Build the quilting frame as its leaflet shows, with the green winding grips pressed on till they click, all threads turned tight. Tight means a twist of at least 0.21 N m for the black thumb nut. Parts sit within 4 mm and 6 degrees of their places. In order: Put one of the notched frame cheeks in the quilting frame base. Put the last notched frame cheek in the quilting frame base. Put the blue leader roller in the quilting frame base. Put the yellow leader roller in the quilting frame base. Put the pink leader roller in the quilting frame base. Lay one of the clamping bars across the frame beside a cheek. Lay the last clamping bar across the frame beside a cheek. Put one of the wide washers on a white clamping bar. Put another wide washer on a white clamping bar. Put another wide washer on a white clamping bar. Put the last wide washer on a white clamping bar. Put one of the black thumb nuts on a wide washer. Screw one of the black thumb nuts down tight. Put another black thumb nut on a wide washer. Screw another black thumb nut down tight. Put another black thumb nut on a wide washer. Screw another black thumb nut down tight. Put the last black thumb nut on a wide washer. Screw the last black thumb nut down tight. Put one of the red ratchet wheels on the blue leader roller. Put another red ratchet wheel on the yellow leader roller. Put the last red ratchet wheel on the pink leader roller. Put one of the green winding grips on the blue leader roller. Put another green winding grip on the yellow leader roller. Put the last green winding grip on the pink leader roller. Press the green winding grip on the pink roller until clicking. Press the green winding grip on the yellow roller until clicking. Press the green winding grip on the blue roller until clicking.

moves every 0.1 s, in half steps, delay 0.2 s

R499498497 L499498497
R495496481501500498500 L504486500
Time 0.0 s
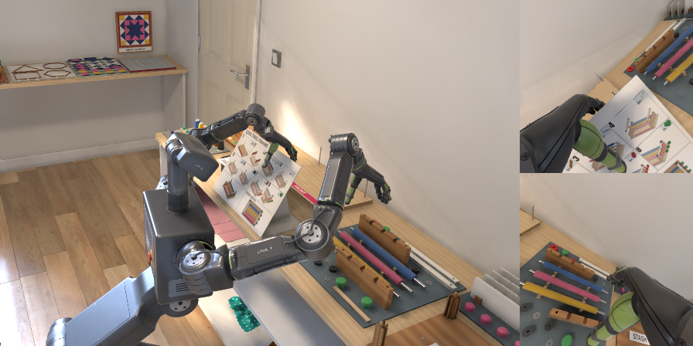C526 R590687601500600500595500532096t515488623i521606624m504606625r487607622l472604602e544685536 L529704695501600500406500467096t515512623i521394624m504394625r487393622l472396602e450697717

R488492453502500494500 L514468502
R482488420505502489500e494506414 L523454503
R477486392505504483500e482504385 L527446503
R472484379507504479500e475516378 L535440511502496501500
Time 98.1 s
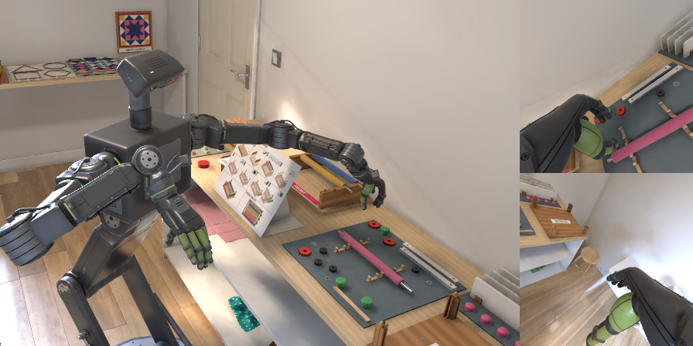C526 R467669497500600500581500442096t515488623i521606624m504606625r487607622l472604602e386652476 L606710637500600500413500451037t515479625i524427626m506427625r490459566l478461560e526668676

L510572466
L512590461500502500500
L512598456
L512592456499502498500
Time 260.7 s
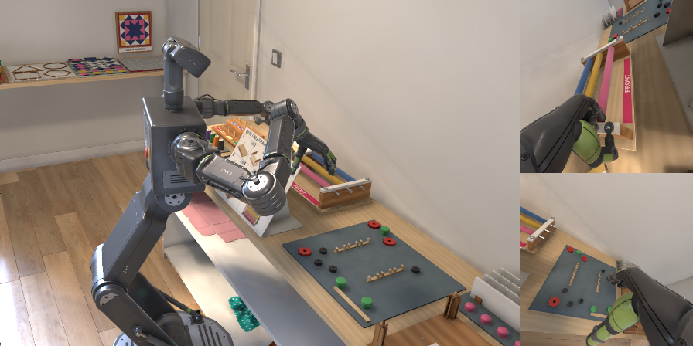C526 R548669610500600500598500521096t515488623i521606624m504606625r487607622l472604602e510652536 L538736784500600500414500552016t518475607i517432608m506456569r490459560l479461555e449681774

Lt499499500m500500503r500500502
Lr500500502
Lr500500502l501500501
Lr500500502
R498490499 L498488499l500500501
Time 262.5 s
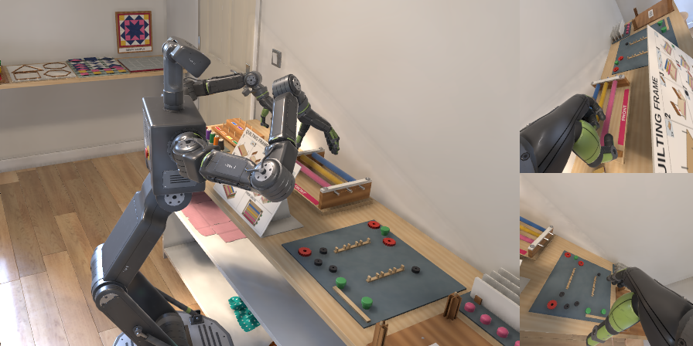C526 R548652610500600500598500521096t515488623i521606624m504606625r487607622l472604602e515645542 L520690755500600501406500535016t517474607i517431608m506456574r490460566l478461560e428664780

L454422447499456502500e519472501
L467440459499470502500
L481464473497484501500
L490482487
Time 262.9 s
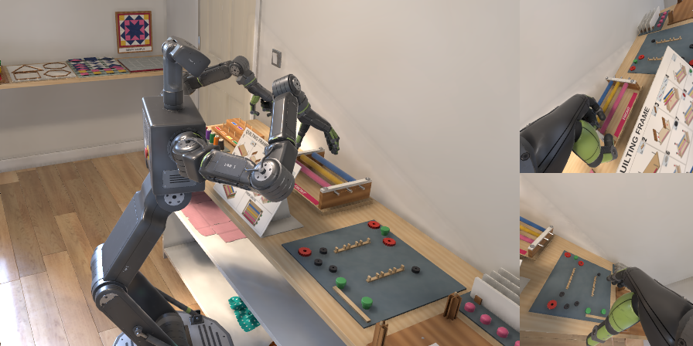C526 R548652610500600500598500521096t515488623i521606624m504606625r487607622l472604602e515646542 L510673742501600501400501501016t517474607i517431608m506456574r490460566l478461560e430659781

hold
hold
hold
hold
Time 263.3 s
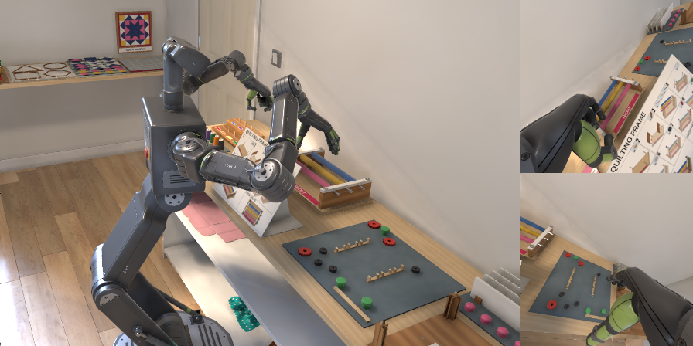C526 R548652610500600500598500521096t515488623i521606624m504606625r487607622l472604602e515645542 L509670740501600500400501497016t517474607i517431608m506456574r490460566l478461560e431658780

hold
hold
L499500497
hold
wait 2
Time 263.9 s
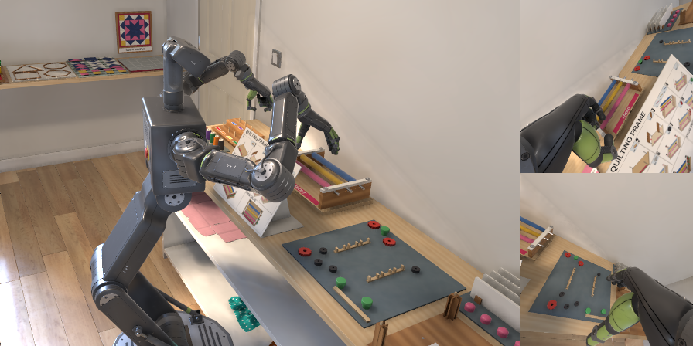C526 R548652610500600500598500521096t515488623i521606624m504606625r487607622l472604602e515645542 L509670740501600500400501497016t517474607i517431608m506456574r490460566l478461560e431658780

hold
R497500503502500501500
R494506510507500505500
R491510518513500510500
R488514525519500512500
R483518532524500516500
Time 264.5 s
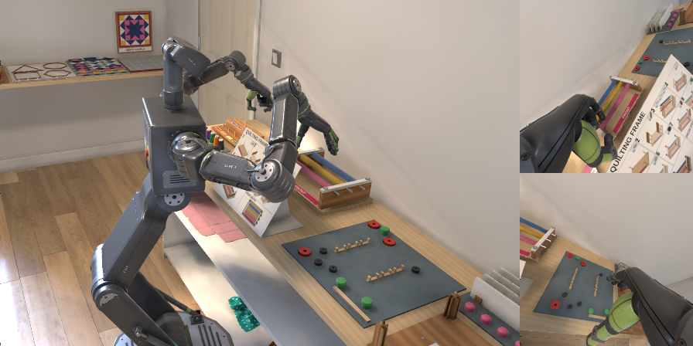C526 R547653613497600505598502521096t515488623i521606624m504606625r487607622l472604602e515646542 L509670740501600500400501497016t517474607i517431608m506456574r490460566l478461560e431658780

R477520541528500522500
R472520545534502529500
R467518551539504533500e501532496
R461514554542508540500e503536499
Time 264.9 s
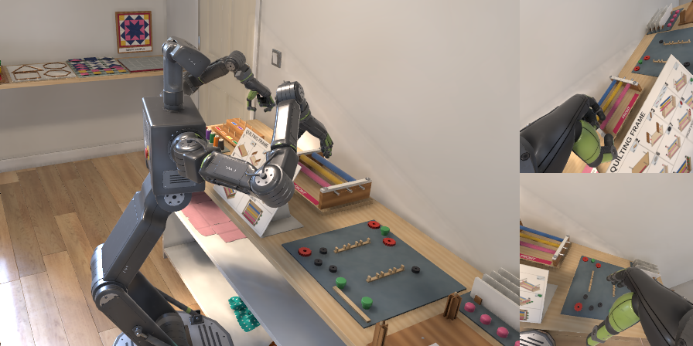C526 R543658622481595526597514522096t515488623i521606624m504606625r487607622l472604602e515650541 L509670740501600500400501497016t517474607i517431608m506456574r490460566l478461560e431658780

R457510554545510548500e498536495
R455502553548512553500e495536491
R453490552549516560500e493540495 L496496499
R457480548549520571500e493546495
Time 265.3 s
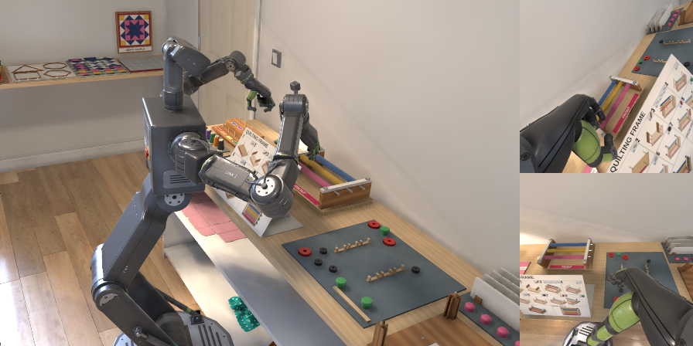C526 R533659636455570556589538524096t515488623i521606624m504606625r487607622l472604602e514658540 L509670740501600500400501497016t517474607i517431608m506456574r490460566l478461560e431658780

R464468542550522580500e487542490
R474462533548524586500e480540486
R486454525547524594500e478540485
R501452513544526599500e475540486
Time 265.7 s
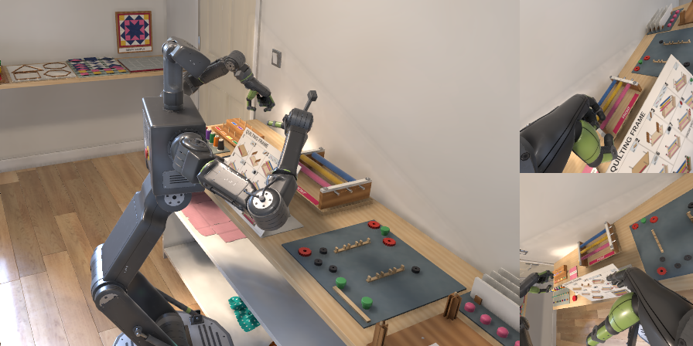C526 R525651646442512581560573532096t515488623i521606624m504606625r487607622l472604602e512667538 L509670740501600499400501497016t517474607i517431608m506456574r490460566l478461560e431658780

R518452503541526607500e474540485
R535456492540524611500e473536487
R552466484539524614500e471536486
R566480475537522618500e467532485
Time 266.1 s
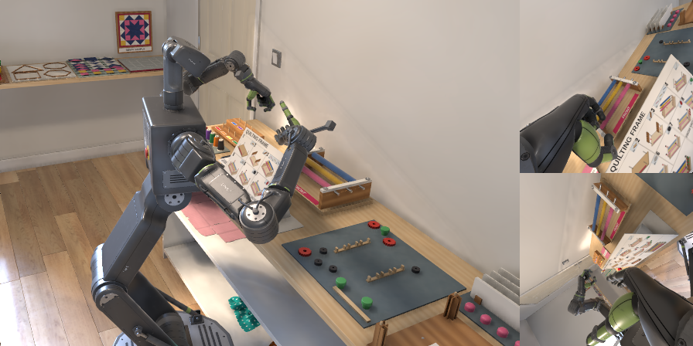C526 R528640648469455584510586550096t515488623i521606624m504606625r487607622l472604602e508673536 L508670740501600499400501497016t517474607i517431608m506456574r490460566l478461560e431658780

R576496466536520620500e465528484
R581514459536520620500e464524483
R582534455537520618500e464520483
R579552452538520616500e464516483 L498498499
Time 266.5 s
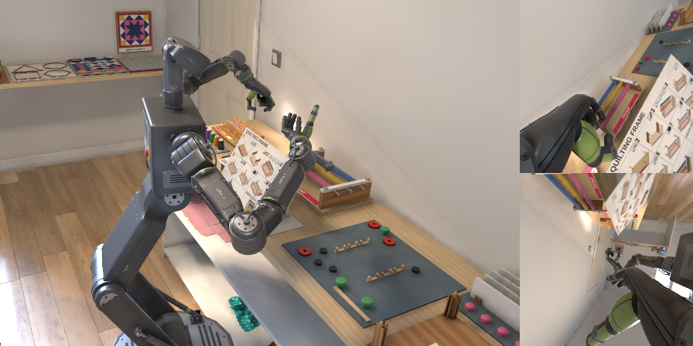C526 R549637640544437564451543576096t515488623i521606624m504606625r487607622l472604602e499681532 L509670740501600499400501497016t517474607i517431608m506456574r490460566l478461560e431658780

R573570447537520614500e465514486
R562584447536520609500e465510486
R550592449537520603500
R539596451536522598500
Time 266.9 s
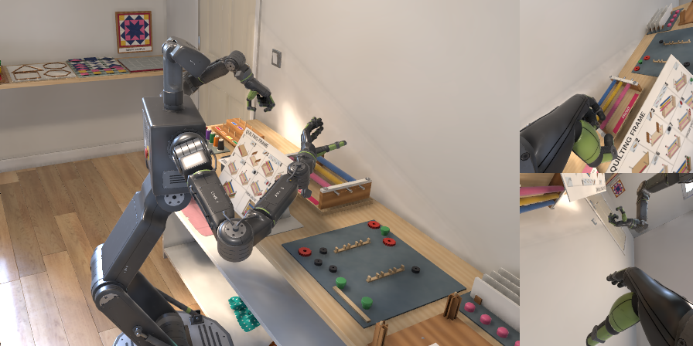C526 R567654628589483542455475586096t515488623i521606624m504606625r487607622l472604602e491683529 L509670740501600499400501497016t517474607i517431608m506456574r490460566l478461560e431658780

R526600452534524593500
R513600456533524586500
R501596460529524578500
R493588463525524572500
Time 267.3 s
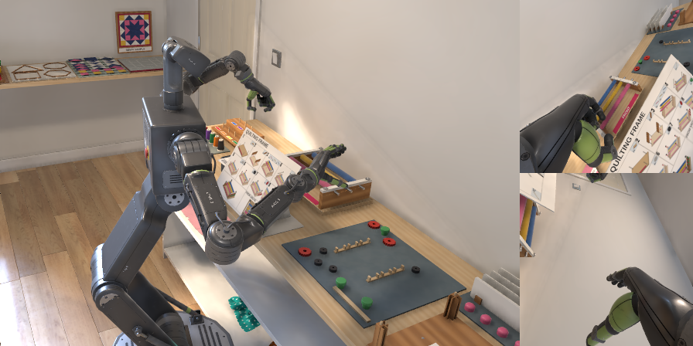C526 R574678617587539529502436577096t515488623i521606624m504606625r487607622l472604602e485683526 L509670740501600500400501497016t517474607i517431608m506456574r490460566l478461560e431658780

R486580464522524565500
R482572469520524558500
R480562475517522550500
R478552479513518542500e491494496
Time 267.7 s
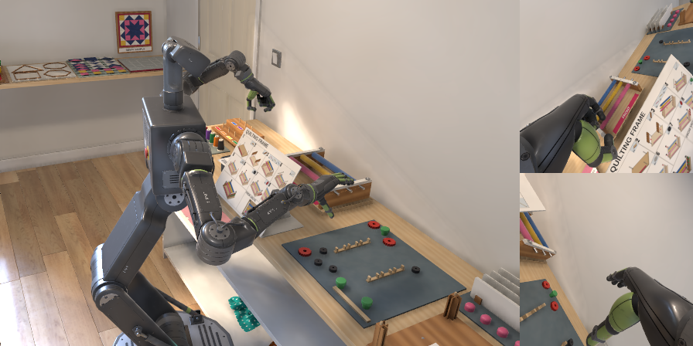C526 R571698610564572526548436560096t515488623i521606624m504606625r487607622l472604602e480683524 L509670740501600500400501497016t517474607i517431608m506456574r490460566l478461560e431658780

R481542484510516534500e492490493
R484532487507512526500
R487520490504508517500
R492510493503506510500
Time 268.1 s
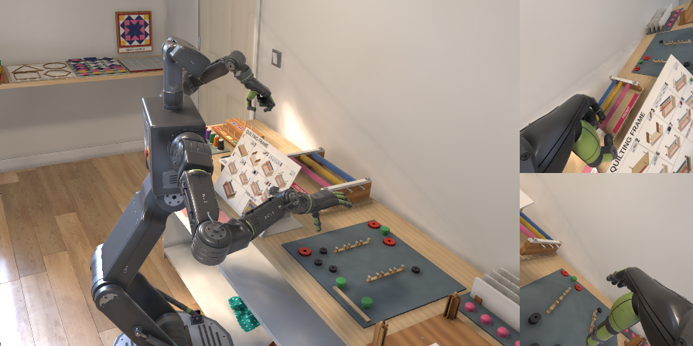C526 R567708606546585527570447548096t515488623i521606624m504606625r487607622l472604602e478681523 L509670740501600500400501497016t517474607i517431608m506456574r490460566l478461560e431658780

hold
R498498499
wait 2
Rm500499500
Ri498500500m500488501r500494501l500499501
Ri496500500m500457488r500467498l502482507
Ri495500500m501442464r502438474l505451500
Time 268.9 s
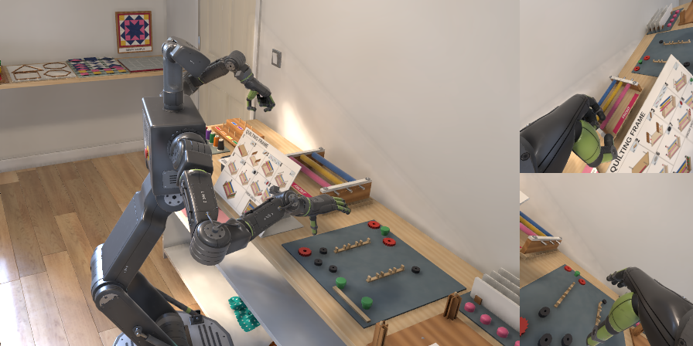C526 R566710605543587526574450546096t515488623i521606624m504606625r487607622l472604602e478682523 L509670740501600500400501497016t517474607i517431608m506456574r490460566l478461560e431658780

Rm502455454r502444453l507437474
Ri498500500m502479465r503468451l505455454
Rr502492471l503483458
Rm501498493r500499490
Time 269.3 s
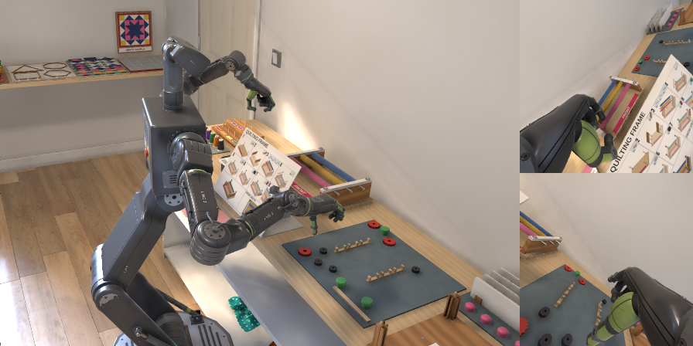C526 R566710605543587526573450546073t515488623i516604624m505546587r490542588l477545593e478682523 L509670740501600500400501497016t517474607i517431608m506456574r490460566l478461560e431658780

Rm500500495l501500496
R500502504t500510501i500490501m500500496r500501496l501500498
R506512511t500512501i500489501
R514524519499498502500t500514501i500487501l500501498
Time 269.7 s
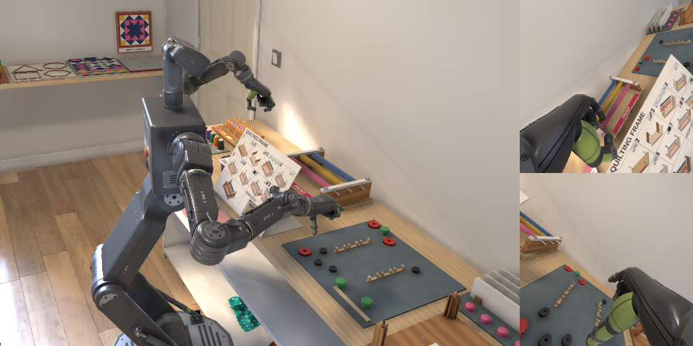C526 R566710605543587526573450546072t515488623i516605624m506544575r490540570l479538562e478682523 L509670740501600500400501497016t517474607i517431608m506456574r490460566l478461560e431658780

R520534525497496503500t500512500i500487500
R524544531496496505500t500513500i500486500
R525554536493492506500t500513500i500488500
R522558537490486509500t500512500i500489500
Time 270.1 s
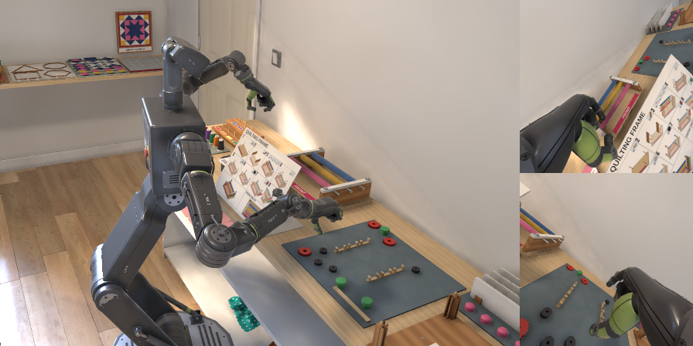C526 R569716610541588526573452548046t515505624i516587625m506544574r490540566l479539560e484689528 L509670740501600500400501497016t517474607i517431608m506456574r490460566l478461560e431658780

R516562536486482514500t500509500i500495500
R509562538482478519500t500502500i500496500
R502556539479474522500t500502500
R496548543478472523500i500496500
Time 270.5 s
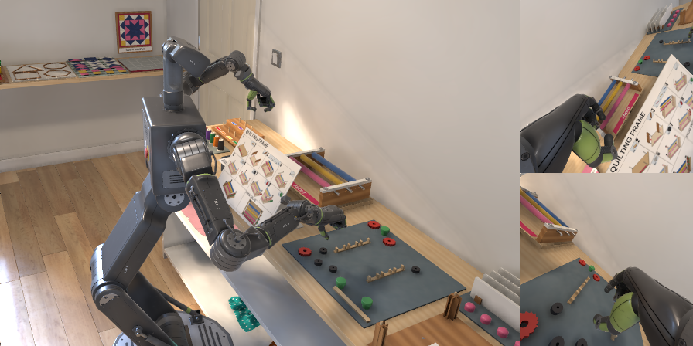C526 R574730618530593521571463560027t515518624i516576625m506544574r490540566l479539560e495694536 L509670740501600500400501497016t517474607i517431608m506456574r490460566l478461560e431658780

R489542549479472522500t501514497i501485497m500500498r500500498l500500498
R488538551479474520500t500505499i500495499m500500499r500500499l500500499
R490534546480478518500t500498500i499504500m500500501r500499500l500500501
R492528536486482514500i499509502r500500501l500500501
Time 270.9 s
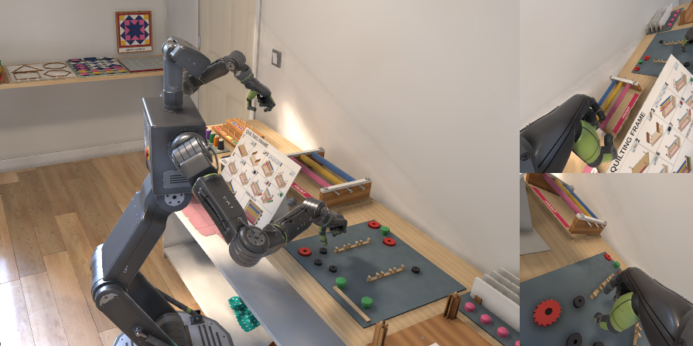C526 R572742628510599510561486578016t516525623i516566624m506544573r490540565l479539559e506697547 L509670740501600500400501497016t517474607i517431608m506456574r490460566l478461560e431658780

R494524521490488509500m500500501
R497518507494494504500
R497508501
hold
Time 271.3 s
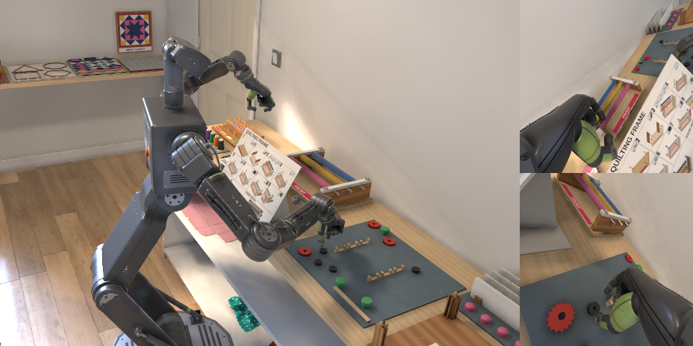C526 R571748634500600500553500585024t515520624i515574626m506543574r490540566l478539559e511700554 L509670740501600499400501497016t517474607i517431608m506456574r490460566l478461560e431658780

R498498499500500500500
hold
hold
R499500497
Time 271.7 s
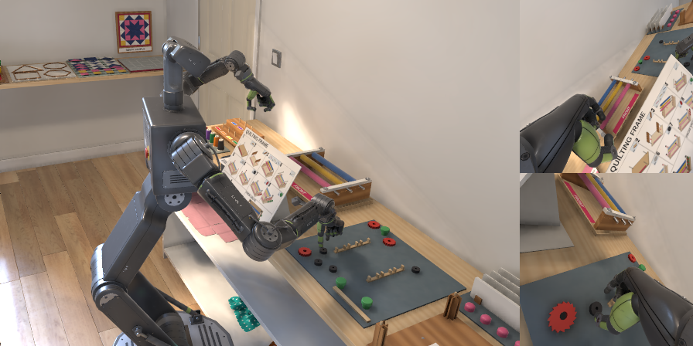C526 R571749634500600500552500585025t515519624i515574626m506544574r490540566l478539559e511700555 L508670740501600500400501497016t517474607i517431608m506456574r490460566l478461560e431658780

R498504495
R496508494
R496508494502500501500
R498508495
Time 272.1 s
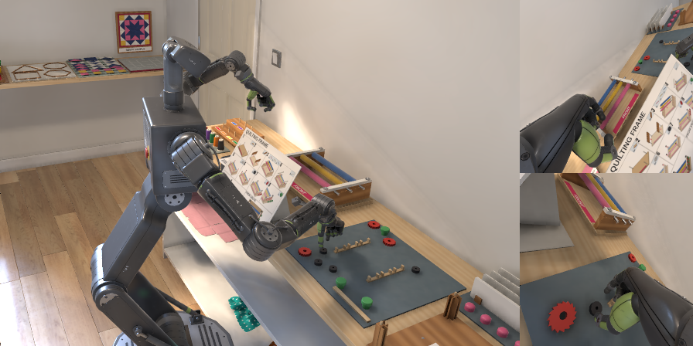C526 R570750634500600500552500585025t515519624i515574626m506544574r490540566l478539559e511700554 L509670740501600499400501497016t517474607i517431608m506456574r490460566l478461560e431658780

R498508495
R498510495
R498510495
R497508497
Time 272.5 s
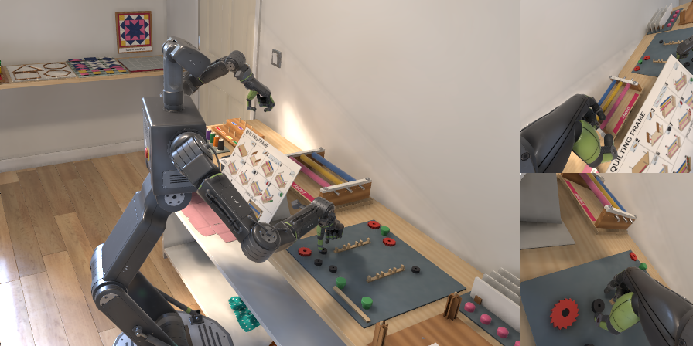C526 R570752633500600500552500585025t515519624i515574626m506544574r490540566l478539559e510701554 L509670740501600500400501497016t517474607i517431608m506456574r490460566l478461560e431658780

R498508499
R498508499
R498508499
R498508499
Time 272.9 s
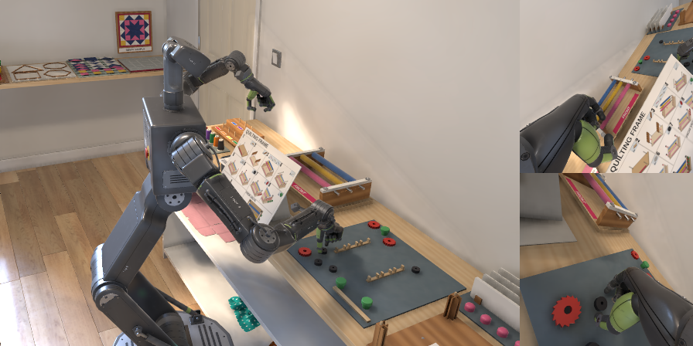C526 R570754632500600500552500585025t515519624i515574626m506544574r490540566l478539559e510701554 L509670740501600500400501497016t517474607i517431608m506456574r490460566l478461560e431658780

R498508499
R498508499
R498508499
R498506499
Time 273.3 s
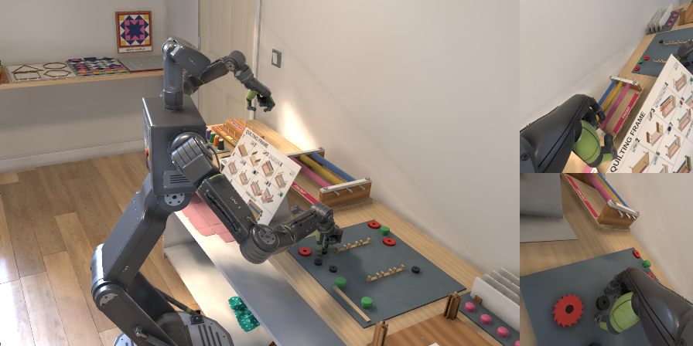C526 R570756632500600500552500585025t515519624i515574626m506544574r490540566l478539559e509702554 L509670740501600500400501497016t517474607i517431608m506456574r490460566l478461560e431658780

R498498499
hold
hold
hold
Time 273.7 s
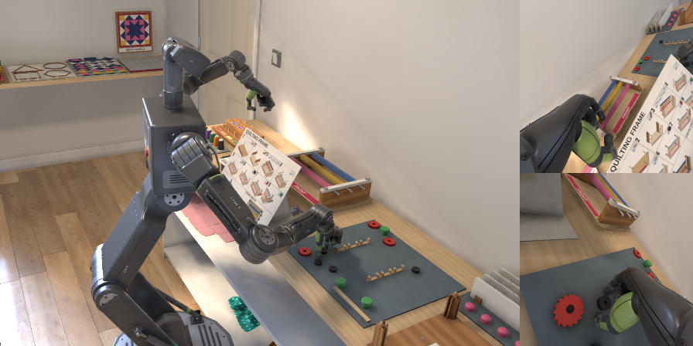C526 R570757633500600500552500585025t515519624i515574626m506543574r490540566l478539559e509702555 L509670740501600500400501497016t517474607i517431608m506456574r490460566l478461560e431658780

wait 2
R499496497t500505501i500495500
R499494497
Rt500505500i500494500
Rt500506500i500494500
Rt500506500i500494500
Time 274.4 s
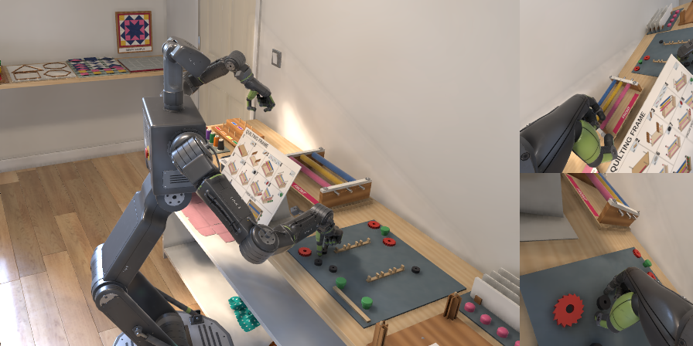C526 R570757632500600500552500585019t515523625i515570626m506543574r490540566l478539559e509702554 L509670740501600499400501497016t517474607i517431608m506456574r490460566l478461560e431658780

Ri500494500
Rt500502499i500497499
Rt500506498i501493498m500500499r500500499l501500499
Rt500511496i501489496m500500497r500500497l501500497
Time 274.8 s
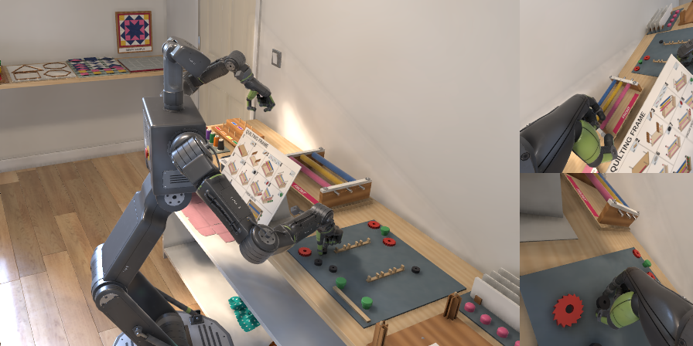C526 R570756632500600500552500585013t515527625i515566626m506543574r490540566l478539559e509702554 L509670740501600500400501497016t517474607i517431608m506456574r490460566l478461560e431658780

Rt501513497i502488497
Rm500500497r500500497
Rm500500497r500500497l500500498
Ri501488496m500500497l501500498
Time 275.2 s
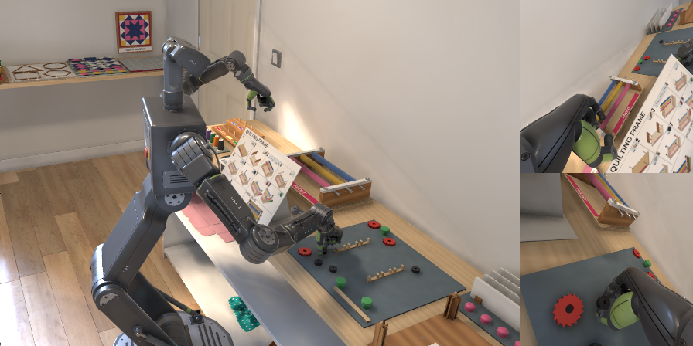C526 R570757632500600500552500585012t515528624i515564625m506544572r490540563l479539557e509702554 L509670740501600500400501497016t517474607i517431608m506456574r490460566l478461560e431658780

R498494499m500500497r500500497l501501498
R498476499m500500497r500500497l500501498
R499456497500502500500
R501444487500510500500t500512497m500500497r500501497l500500498
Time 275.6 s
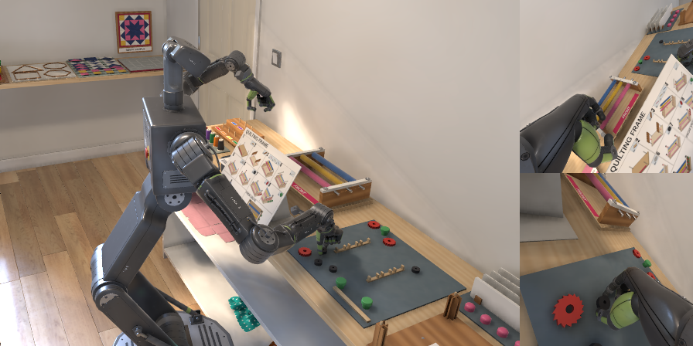C526 R570756632500600500552500585012t516528624i515564625m507544569r490540561l479540555e509702554 L509670740501600500400501497016t517474607i517431608m506456574r490460566l478461560e431658780

R504440474500520500500
R510446442500536500500m500500497l500501498
R516456412500550500500
R518464395500558500500m500501498r499501499
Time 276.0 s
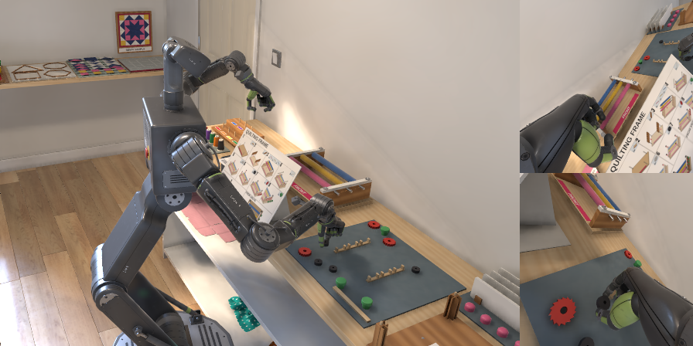C526 R571744629500600501561500579012t516528624i515564625m507544565r491541557l479540552e508697548 L509670740501600499400501497016t517474607i517431608m506456574r490460566l478461560e431658780

R519466393500560500500
R521464394497562501500
R520460396497562501500r500502499
R519456398500558500500
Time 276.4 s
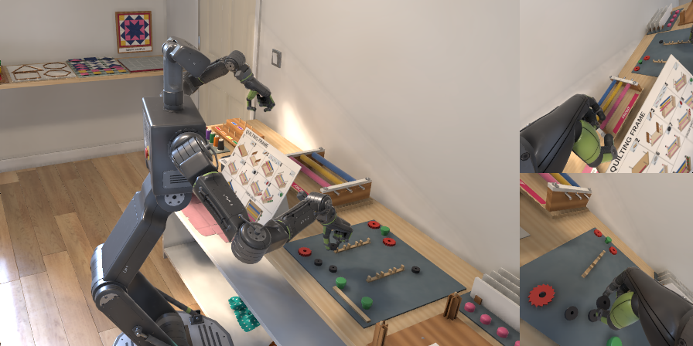C526 R575736606500600501589500546012t516528624i515564625m507545563r490542556l478541551e501689537 L508670740501600500400501497016t517474607i517431608m506456574r490460566l478461560e431658780

R520452400500552500500
R520450400500536500500
R520450400498520499500
R518454402498510499500
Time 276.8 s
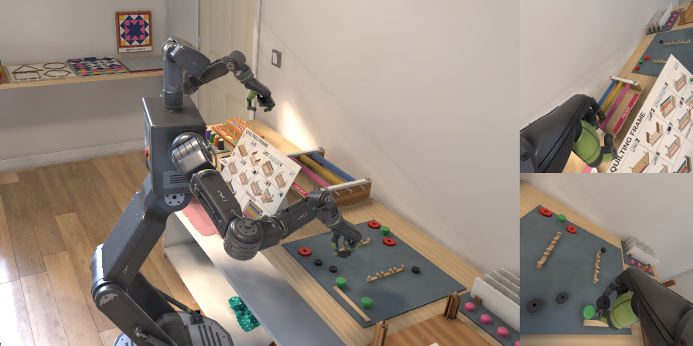C526 R579728587500600501599500510012t516528624i515564625m507545563r490543556l478541551e498683532 L509670740501600500400501497016t517474607i517431608m506456574r490460566l478461560e431658780

R515458407
R512468425
R508480447
R504488474
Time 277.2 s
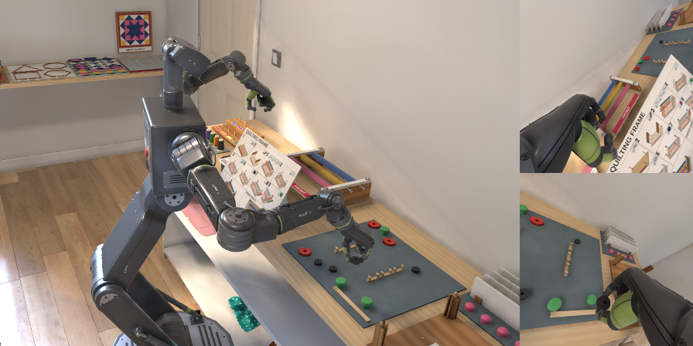C526 R584718563500600500600500500012t516528624i515564625m507545563r490543556l478541551e492670525 L509670740501600500400501497016t517474607i517431608m506456574r490460566l478461560e431658780

hold
hold
hold
hold
